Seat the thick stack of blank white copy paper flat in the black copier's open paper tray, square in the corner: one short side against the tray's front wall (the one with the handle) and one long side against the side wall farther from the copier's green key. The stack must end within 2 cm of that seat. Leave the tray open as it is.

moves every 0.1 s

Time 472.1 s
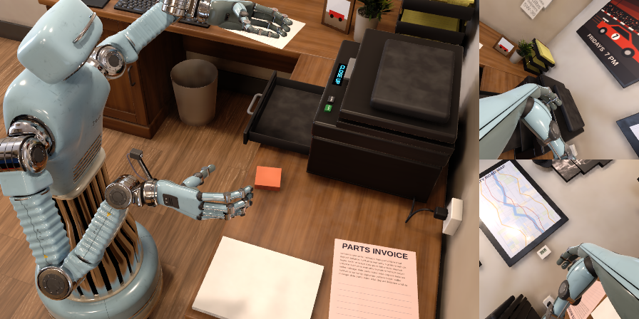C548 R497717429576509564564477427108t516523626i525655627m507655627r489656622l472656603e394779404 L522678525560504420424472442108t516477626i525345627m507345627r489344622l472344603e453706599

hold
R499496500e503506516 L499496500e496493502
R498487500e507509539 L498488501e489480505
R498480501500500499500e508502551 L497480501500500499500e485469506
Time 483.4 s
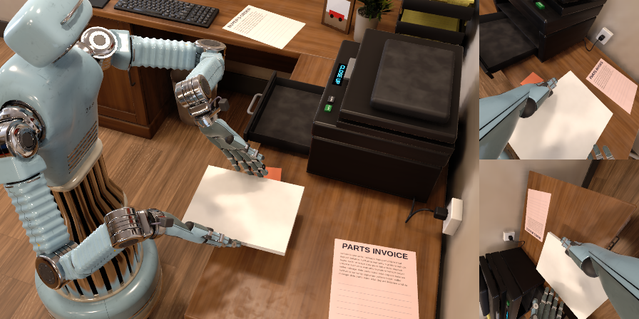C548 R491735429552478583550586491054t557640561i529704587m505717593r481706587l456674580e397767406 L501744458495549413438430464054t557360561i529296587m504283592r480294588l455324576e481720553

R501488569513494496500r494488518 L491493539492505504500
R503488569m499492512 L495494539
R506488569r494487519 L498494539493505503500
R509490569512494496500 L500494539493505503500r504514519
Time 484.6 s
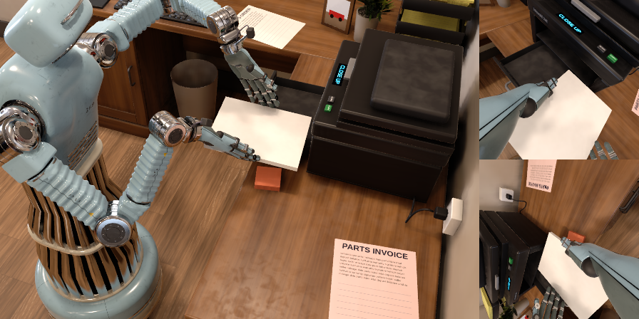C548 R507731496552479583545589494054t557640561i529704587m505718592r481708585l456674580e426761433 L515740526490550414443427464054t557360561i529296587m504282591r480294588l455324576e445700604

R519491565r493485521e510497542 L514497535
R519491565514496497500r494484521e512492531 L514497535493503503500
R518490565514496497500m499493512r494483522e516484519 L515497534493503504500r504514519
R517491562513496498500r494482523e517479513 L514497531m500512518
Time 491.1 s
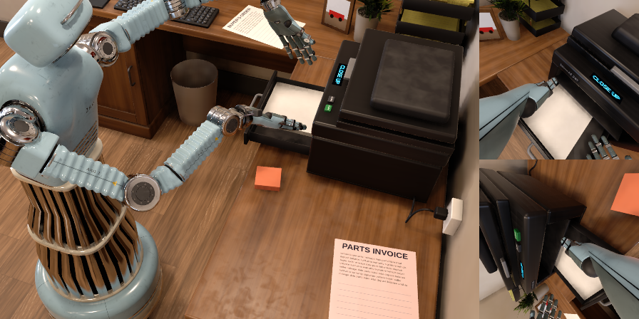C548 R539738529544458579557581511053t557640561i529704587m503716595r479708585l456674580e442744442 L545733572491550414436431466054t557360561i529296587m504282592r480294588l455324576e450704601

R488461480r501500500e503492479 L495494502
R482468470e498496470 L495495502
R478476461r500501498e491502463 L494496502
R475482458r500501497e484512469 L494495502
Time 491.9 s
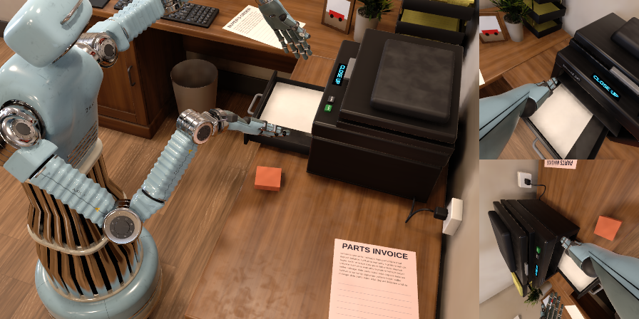C548 R522719500544458579557581511054t557640561i529704587m504718592r481704592l456674580e433751424 L541730574491551414436431466054t557360561i529296587m504282592r480294588l455324576e446700604

hold
hold
L500499499
hold
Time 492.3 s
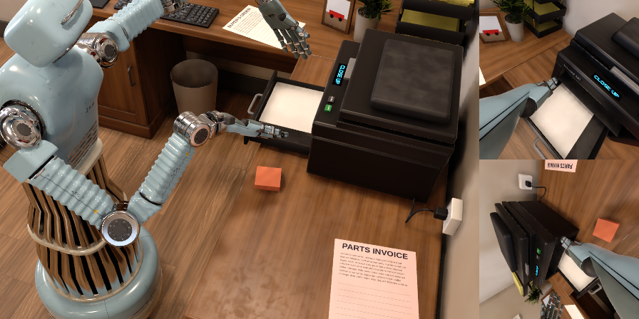C548 R521718499544458579558581511054t557640561i529704587m504718592r481705591l456674580e432752424 L540730574491550414436431466054t557360561i529296587m504282592r480294588l455324576e446700604

hold
R499499499
hold
hold
hold
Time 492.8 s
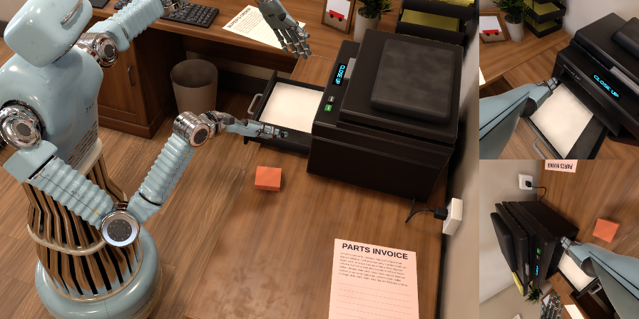C548 R521718499544458579558581511054t557640561i529704587m504718592r481705591l456674580e432752424 L540730574491551414436431466054t557360561i529296587m504282592r480294588l455324576e446700604

hold
hold
hold
hold
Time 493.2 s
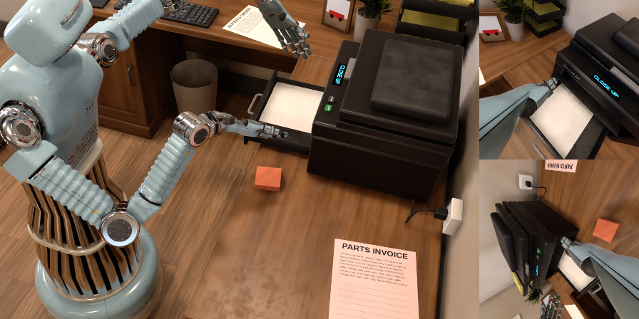C548 R521718499544458579558581511054t557640561i529704587m504718592r481705591l456674580e432752424 L540730574491550414436431466054t557360561i529296587m504282592r480294588l455324576e446700604

hold
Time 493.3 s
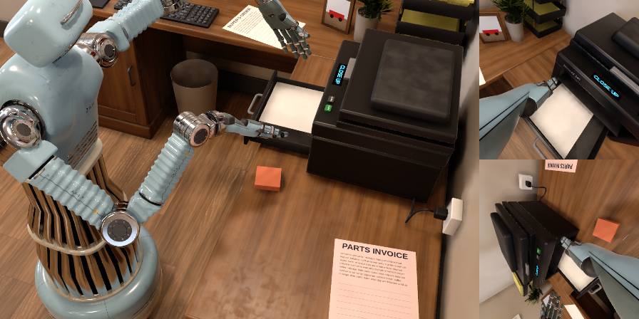C548 R521718499544458579558581511054t557640561i529704587m504718592r481705591l456674580e432752424 L540730574491550414436431466054t557360561i529296587m504282592r480294588l455324576e446700604

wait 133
Rl499502496
hold
hold
Rl499502496
Rl500501498
Rl500501497
Rl500501497
Rl500501498
Rl499502496
done
